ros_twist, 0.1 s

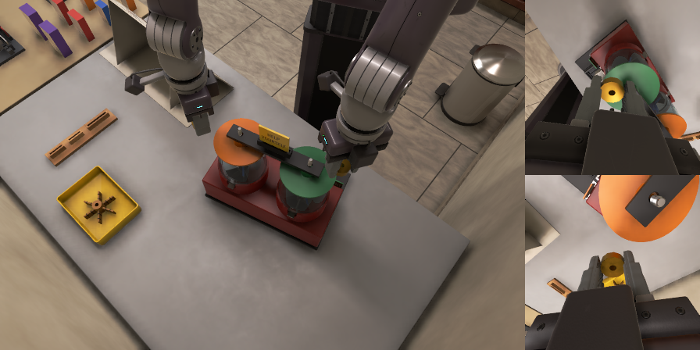R 401 -236 1073, 0 -1 -100, 79 62 -1, 30. L 441 50 1108, 1 1 -100, 52 -85 0, 30. Base. Camera 756 -4 1667, -42 -12 -90, -27 96 0

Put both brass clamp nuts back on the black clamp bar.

right_twist: {linear: {x: 0.008, y: 0.094, z: 0.073}, angular: {x: 0.00, y: -0.01, z: 0.72}}
right_gripper: {position: 0.022}
left_twist: {linear: {x: -0.025, y: -0.166, z: 0.021}, angular: {x: -0.06, y: 0.00, z: 0.34}}
left_gripper: {position: 0.021}
cmd_vel: {linear: {x: 0.000, y: 0.000}, angular: {z: 0.00}}
